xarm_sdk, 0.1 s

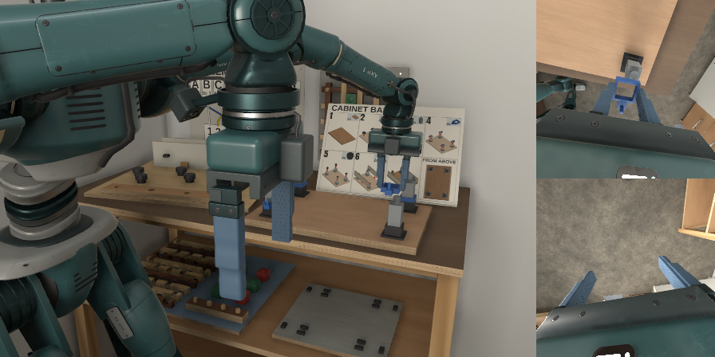R 502 -265 273, 0 0 -100, 0 100 0, 110. L 551 410 151, -1 1 -100, 100 -6 -1, 39. Base. Camera 651 -627 462, -35 89 -29, 93 36 0
right.set_servo_cartesian([502.2, -264.6, 272.8, 180.0, 0.0, 180.0])
right.set_gripper_position(850)
left.set_servo_cartesian([550.5, 409.6, 150.6, -179.4, -0.4, 86.3])
left.set_gripper_position(300)
base.move(0.0, 0.0, 0.0)

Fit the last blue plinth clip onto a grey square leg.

right.set_servo_cartesian([501.9, -264.5, 272.8, 180.0, 0.0, 180.0])
left.set_servo_cartesian([560.6, 404.9, 146.6, -179.7, -0.2, 86.4])
left.set_gripper_position(231)
base.move(0.2, 0.0, 0.0)
